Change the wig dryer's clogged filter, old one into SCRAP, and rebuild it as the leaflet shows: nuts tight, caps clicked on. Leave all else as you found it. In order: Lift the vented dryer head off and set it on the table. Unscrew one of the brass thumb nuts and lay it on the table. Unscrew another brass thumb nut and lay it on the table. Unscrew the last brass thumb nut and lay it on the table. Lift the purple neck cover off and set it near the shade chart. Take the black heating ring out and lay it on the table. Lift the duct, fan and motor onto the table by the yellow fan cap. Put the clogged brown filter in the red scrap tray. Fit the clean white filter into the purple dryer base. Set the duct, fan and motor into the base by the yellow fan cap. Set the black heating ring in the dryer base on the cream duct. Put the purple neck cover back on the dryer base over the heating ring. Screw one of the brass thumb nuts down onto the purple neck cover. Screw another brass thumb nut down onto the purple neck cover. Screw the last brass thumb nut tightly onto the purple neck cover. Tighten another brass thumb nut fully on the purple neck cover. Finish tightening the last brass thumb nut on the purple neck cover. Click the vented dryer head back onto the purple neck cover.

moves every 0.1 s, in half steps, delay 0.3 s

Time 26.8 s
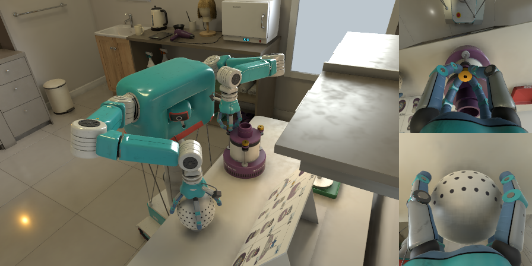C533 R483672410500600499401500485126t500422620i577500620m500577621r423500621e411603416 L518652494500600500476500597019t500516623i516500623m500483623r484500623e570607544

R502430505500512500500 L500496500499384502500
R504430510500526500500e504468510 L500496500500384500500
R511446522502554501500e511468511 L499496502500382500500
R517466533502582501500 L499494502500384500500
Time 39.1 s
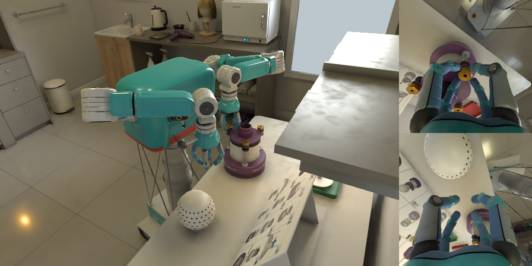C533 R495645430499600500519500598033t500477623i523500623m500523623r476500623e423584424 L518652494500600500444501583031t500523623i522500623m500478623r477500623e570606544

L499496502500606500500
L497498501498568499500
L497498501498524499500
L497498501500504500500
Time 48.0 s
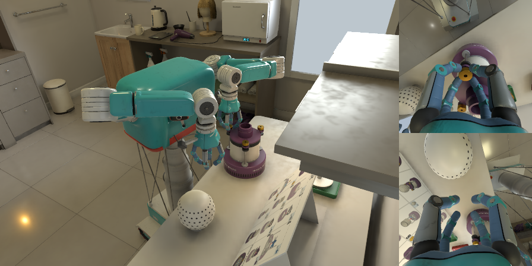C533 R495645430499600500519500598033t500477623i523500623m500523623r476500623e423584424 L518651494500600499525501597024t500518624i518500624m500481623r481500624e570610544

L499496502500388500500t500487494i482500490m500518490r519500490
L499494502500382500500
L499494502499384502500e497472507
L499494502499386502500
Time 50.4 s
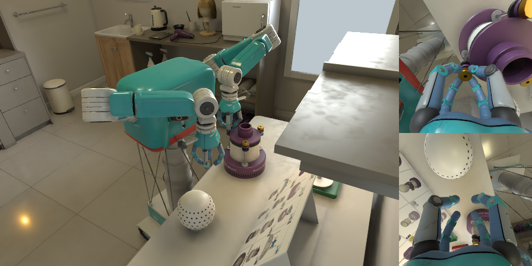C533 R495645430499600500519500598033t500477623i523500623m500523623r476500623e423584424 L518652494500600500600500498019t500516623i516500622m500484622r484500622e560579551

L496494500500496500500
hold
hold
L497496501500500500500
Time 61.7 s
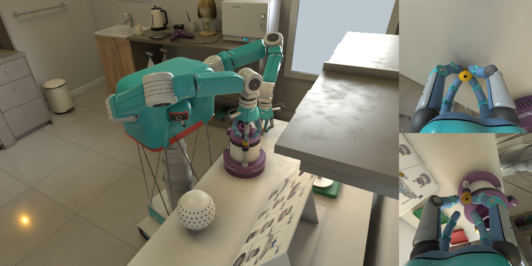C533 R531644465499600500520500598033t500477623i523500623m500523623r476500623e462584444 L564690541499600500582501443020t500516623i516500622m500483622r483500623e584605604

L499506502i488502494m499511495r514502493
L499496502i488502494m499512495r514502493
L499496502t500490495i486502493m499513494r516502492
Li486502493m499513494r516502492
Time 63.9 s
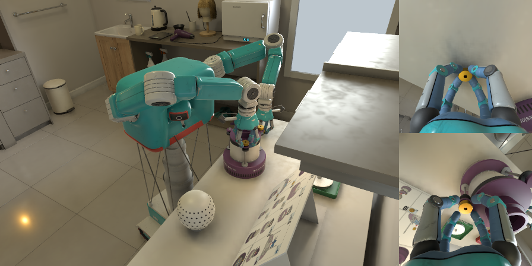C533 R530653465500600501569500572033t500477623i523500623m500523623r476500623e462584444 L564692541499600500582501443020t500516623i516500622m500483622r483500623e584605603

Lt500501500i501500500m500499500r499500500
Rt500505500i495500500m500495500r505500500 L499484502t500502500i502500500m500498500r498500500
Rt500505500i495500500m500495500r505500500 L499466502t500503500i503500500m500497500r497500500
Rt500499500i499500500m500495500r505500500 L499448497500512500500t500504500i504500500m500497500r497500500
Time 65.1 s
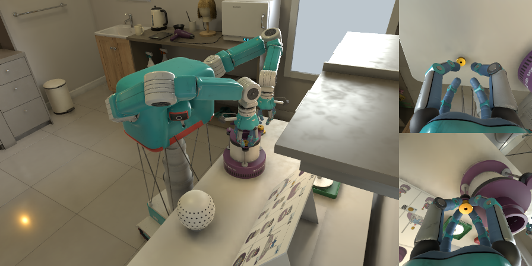C533 R530653465500600501565500576020t500483623i517500623m500516623r484500623e462584444 L564673537500600500515501401032t500522623i522500623m500478623r478500623e582598604

R498496499499404497500t500511495r514500493 L498460482501606498500
R498496499498390499500i483500492m500484492 L500460483500606500500
R498496499500386500500t500512494i482500490m500482490r517500491 L500460483500608500500
R498496499500384500500t500513493i480500489m500480489r518500490 L498460482501608498500e500492485
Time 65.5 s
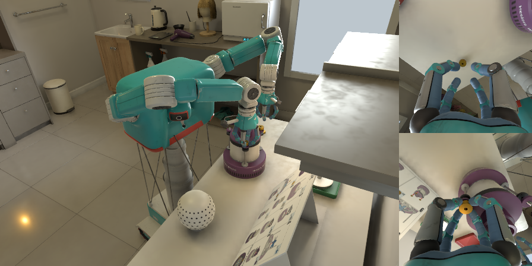C533 R530653465500600501521500598020t500483623i517500623m500517623r484500623e463587442 L564664533500600501440501420032t500523623i523500623m500477623r477500623e581596602

R498496499499384497500 L498460482501608498500e498490484
R498496499499384497500 L498458482500608500500e498492484
R499496497498384499500i481501490r518501490 L498460482500606500500e500496485
R499496497500384500500 L499460480500606500500e500496483
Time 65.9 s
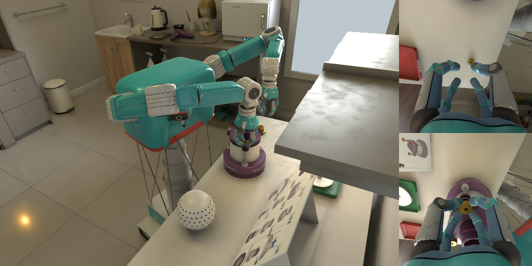C533 R530653465499600500439500579019t500484623i517500623m500517623r484500623e463592439 L564656529501600501401501489032t500523623i523500623m500477623r477500623e581595599

R497496497501384498500 L498462482501604498500
R497496497499384497500 L500468485501588498500
R497496497499382497500 L500474489500566500500
R499496497500384500500 L498484495500538500500
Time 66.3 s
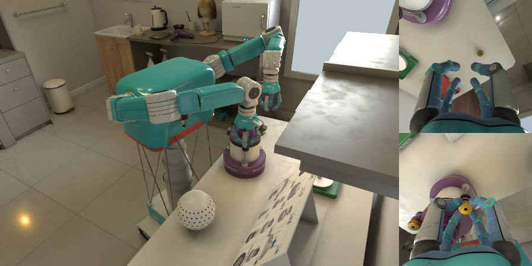C533 R530652465499600500400499505019t500484623i517500623m500516623r484500623e464597438 L564648524501600500422501562032t500523623i523500623m500477623r477500623e581594595

R499496497500386500500 L498492499
R499496497499384497500e496508494
R499498497499382497500 L500498500500500500500
R499496497501384498500
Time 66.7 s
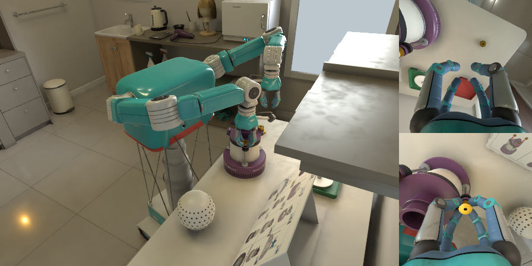C533 R530652465500600500431500427019t500483623i517500623m500516623r484500623e464601436 L564644523500600500446500584032t500523623i523500623m500477623r477500623e582595593

R499496497500384500500i482501490m499481490r518501490
R499498497498384499500i482501490m499481490r518501490
R499498497501384498500t500514493i481501490m499482490r518501490
R499498497501384498500i481501490m499482490r518501490
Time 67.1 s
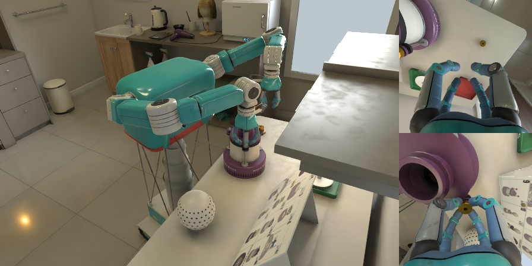C533 R530652465500600500512500401019t500483623i517500623m500516623r484500623e464603435 L564644523500600500446500584032t500523623i523500623m500477623r477500623e582595593

R499498497501384498500i481501490m499482490r518501491
R498498499498384499500i481501490m499482490r517501491
R498498499498384499500i481501490m498482490r517501491
R496498499500418500500i480501489m498482490r517501491
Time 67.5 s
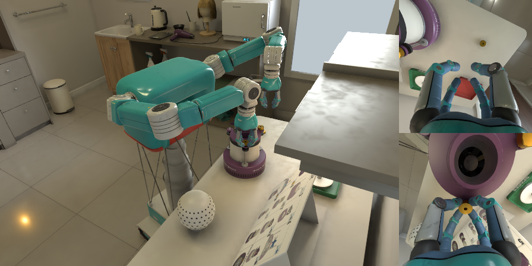C533 R530652465501600501583500445019t500483623i517500623m500516623r484500622e464607435 L564644523500600500446500584032t500523623i523500623m500477623r477500623e582595593

R496498499500466500500i480501489m498482490r517501491
Ri480501490m498481490r517501491
Ri480502490m498481490r517502491
R497498501500500500500i480502489m498481490r517502491
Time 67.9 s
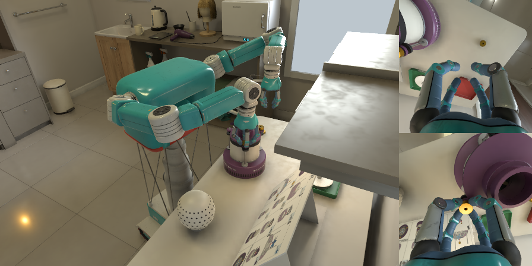C533 R531652465501600501600499501019t500484623i517500623m500516623r484500622e465608434 L564644523500600500446500584032t500523623i523500623m500477623r477500623e582595593

Ri480502489m498481490r517502491
Ri480502489m498481490r517502491
Ri480502489m498481490r517502491
Ri480502489m498481490r517502491
R498498499500504500500t500507497i490501495m499490495r509501496
R498498499500510500500t500499500i499500500m500499500r501500500
R496498499499522502500t500498500i501500500m500501500r499500500
R496498499499540502500t500497500i502500500m500502500r497500500
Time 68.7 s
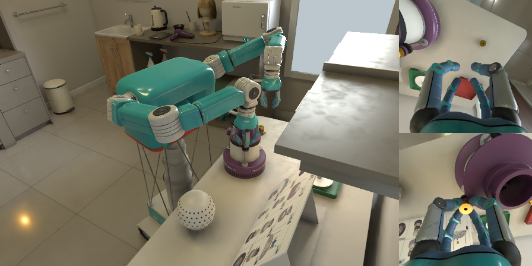C533 R531652465501600501600499501019t500484623i517500623m500516623r484500622e465608434 L564644523500600500446500584032t500523623i523500623m500477623r477500623e582595593

R498498499500564500500t500497500i503500500m500503500r496500500
R500496500500592500500t500497500i502500499m500503499r496500500
R499496502499608502500i502500499
R499496502499612502500
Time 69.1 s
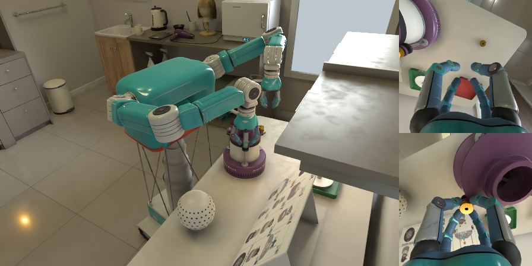C533 R530652465500600501597500477025t500481623i520500624m500519623r483500623e465608434 L564644523500600500446500584032t500523623i523500623m500477623r477500623e582595593

R499498502500616500500m500502500r499500500
R499496502500614500500t500499500r498500500
R499496504500614500500
R499496502499616502500
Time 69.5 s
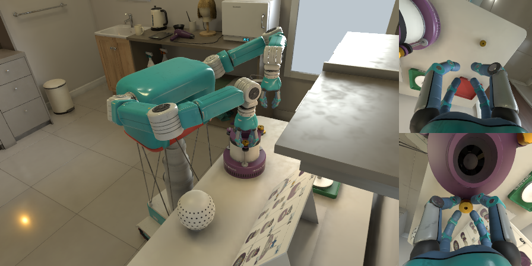C533 R530652465500600500552500415029t500479623i523500623m500521622r479500623e464606435 L564644523500600500446500584032t500523623i523500623m500477623r477500623e582595593

R499498502499616502500
R499498502499616502500
R499496502500612500500e496478505
R497496501500614500500
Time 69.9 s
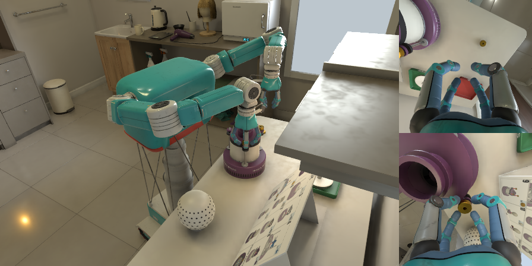C533 R530652465500600500469500405031t500478623i523500623m500523623r478500623e464603436 L564644523500600500446500584032t500523623i523500623m500477623r477500623e582595593

R497496501500616500500
R499498502499614502500
R499496502499616502500
R499496502500614500500
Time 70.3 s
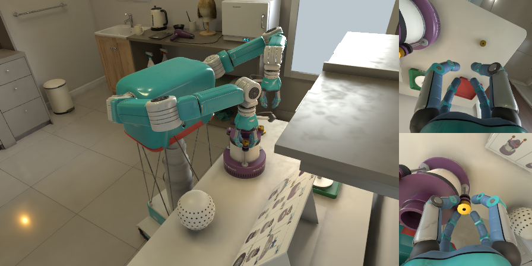C533 R530652465500600500408500460031t500478623i523500623m500523623r478500623e464599436 L564644523500600500446500584032t500523623i523500623m500477623r477500623e582595593

R499498502500616500500
R499498502499614502500
R499496502499614502500
R499496502500616500500
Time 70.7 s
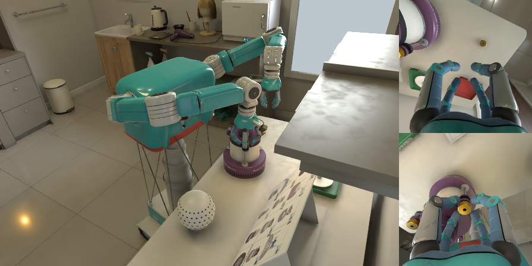C533 R530652465500600500410500544031t500478623i523500623m500523623r478500623e463596438 L564644523500600500446500584032t500523623i523500623m500477623r477500623e582595593

R499496502500614500500
R499496502502614501500
R499496502502614501500e499474514
R499498502499614502500
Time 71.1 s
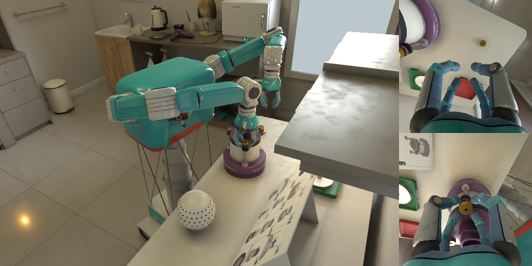C533 R530652465500600500474500597031t500478623i523500623m500523623r478500623e463592440 L564644523500600500446500584032t500523623i523500623m500477623r477500623e582595593

R499498504499590502500
R499496502500544500500
hold
hold
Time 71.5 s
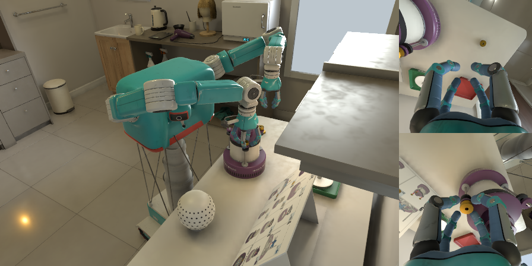C533 R530652465499600500555500584031t500478623i523500623m500522623r478500623e463587443 L564644523500600500446500584032t500523623i523500623m500477623r477500623e582595593

hold
R497498503500498500500t500504500i496500500m500496500r504500500
R497500503500494500500
R499498502500490500500t500504500i496500500
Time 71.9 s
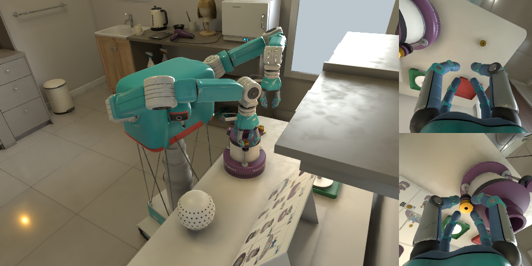C533 R530652465500600501563500577031t500478623i523500623m500522623r478500623e462587443 L564644523500600500446500584032t500523623i523500623m500477623r477500623e582595593

R499498502500486500500t500504500i496500500m500496500r504500500
R499498502500472500500t500501500i496500500m500496500r504500500
R497498501500452500500t500499500i501500500m500501500r502500500
R497498501498424499500t500506497i493500497m500493497r506500497
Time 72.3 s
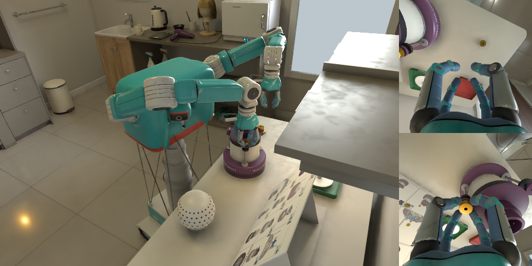C533 R530652465499600501558500581024t500482623i519500623m500519623r482500623e463587442 L564644523500600500446500584032t500523623i523500623m500477623r477500623e582595593

R497498501499398497500t500511495i486500493m500486493r513500493
R497496501501386498500t500512494i483500491m500483491r516500491
R497496501500384500500t500509496i487500494m500487494r513500494
R497496501498384499500i487500494m500486493r514500493
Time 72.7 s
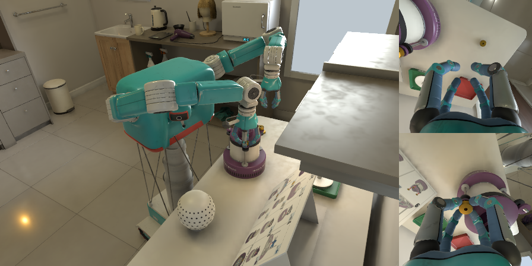C533 R530653465500600500508500600020t500484622i517500622m500517622r484500622e463590440 L564644523500600500446500584032t500523623i523500623m500477623r477500623e582595593

R497496501499384497500t500509496
R497496501501384498500t500510495i486500493
R498496499500386500500t500511494i485500492m500484491r516500491
R496496499500384500500t500512494i484500492m500483491r517500491
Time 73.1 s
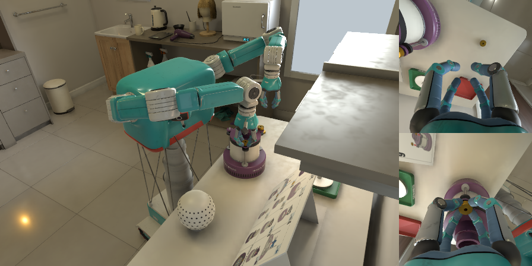C533 R530653465500600500428500570019t500484622i516500622m500517622r484500622e463595438 L564644523500600500446500584032t500523623i523500623m500477623r477500623e582595593

R496496499501382498500
R496496499499384497500
R496496499499386497500e500508496
R496496499500384500500
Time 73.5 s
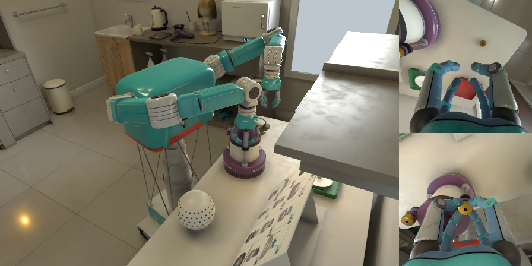C533 R530652465500600500401500490019t500484622i516500622m500516622r484500622e464599437 L564644523500600500446500584032t500523623i523500623m500477623r477500623e582595593

R496496499500384500500
R496496499501384498500
R496496499501382498500
R496496499499384497500
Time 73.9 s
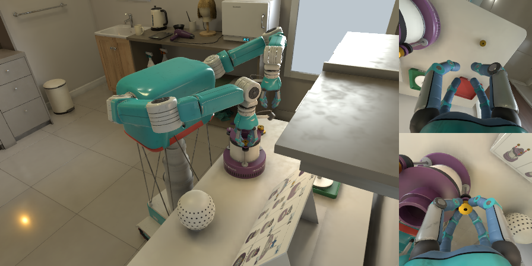C533 R530652465500600500443500418019t500484622i516500622m500516622r484500622e464602436 L564644523500600500446500584032t500523623i523500623m500477623r477500623e582595593

R496496499498384499500
R496496499500384500500
R496496499500384500500
R496496499501384498500i483500491m499484492
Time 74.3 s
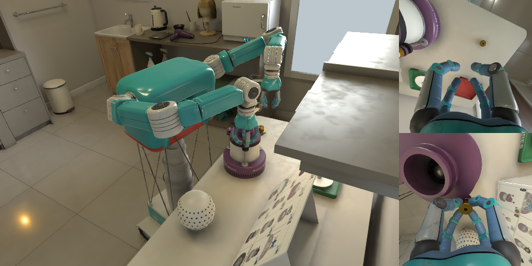C533 R530652465501600500526500404019t500484622i517500622m500516622r484500622e464605435 L564644523500600500446500584032t500523623i523500623m500477623r477500623e582595593

R496498499501384498500
R496496499500384500500
R498496499498392499500m499483491
R498498499498432499500
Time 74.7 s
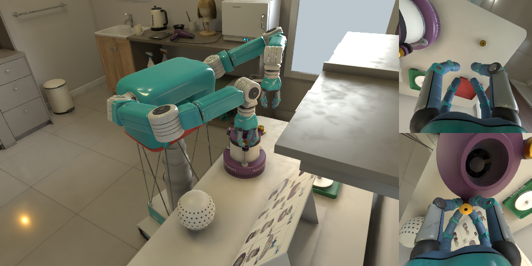C533 R530652465501600501591500458019t500484622i517500622m500517622r485500622e465608434 L564644523500600500446500584032t500523623i523500623m500477623r477500623e582595593

R496498499500474500500
hold
hold
R496496499500508500500t500509495i487500493m499487493r512500494
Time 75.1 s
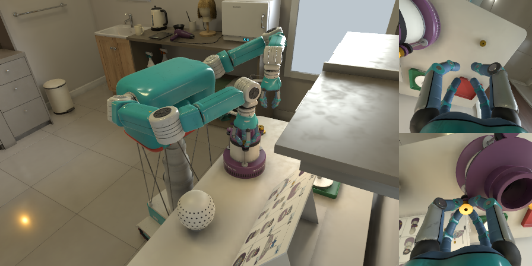C533 R530652465500600501600500509019t500485622i517500622m500517622r484500622e465610434 L564644523500600500446500584032t500523623i523500623m500477623r477500623e582595593

R496498499500516500500t500503499i495500498m500495498r504500498e496492499
R498498499500534500500t500499500i501500500m500501500r499500500
R498496499499554502500t500498500i502500500m500502500r498500500
R498498499499580502500t500497500i503500500m500503500r497500500
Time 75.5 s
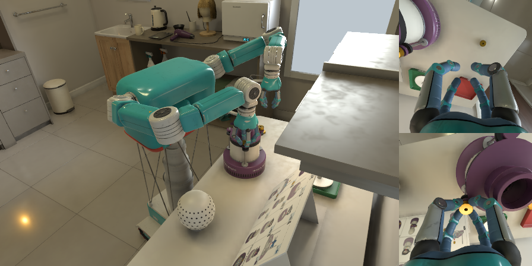C533 R530652465500600501600500504019t500484622i517500623m500517622r484500622e465609434 L564644523500600500446500584032t500523623i523500623m500477623r477500623e582595593

R498498499499604502500t500497500i502500500r497500500
R497496501500616500500m500502500
R499496502500618500500i500500499m500501500
R499498502499616502500
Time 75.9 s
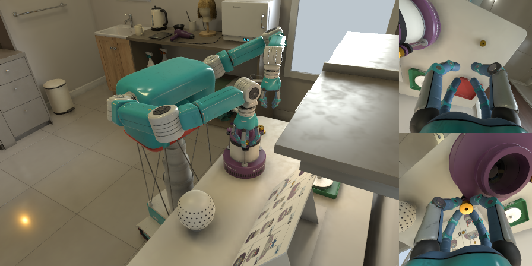C533 R530652465500600501587500450026t500481623i521500623m500520623r481500622e465608435 L564644523500600500446500584032t500523623i523500623m500477623r477500623e582595593

R499498502499614502500t500499500i501500500r499500500
R499496502500614500500
R499496502500616500500
R499496502499616502500t500499500m500501500r499500500
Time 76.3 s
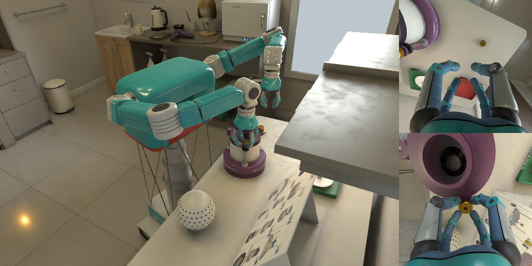C533 R530652465500600500518500402028t500479623i521500622m500521623r480500622e464605435 L564644523500600500446500584032t500523623i523500623m500477623r477500623e582595593

R499496502499616502500e500482506
R499496502499618502500t500499500
R497496501500618500500i501500500r499500500
R497498501500616500500r499500501
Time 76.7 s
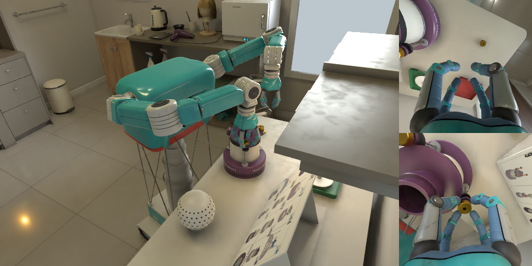C533 R530652465500600499436500423030t500478623i522500623m500522623r479500622e464602436 L564644523500600500446500584032t500523623i523500623m500477623r477500623e582595593

R499498502499614502500r499500501
R499496502499614502500m500501500
R499496502500616500500e499478508
R499498504500618500500r499500500
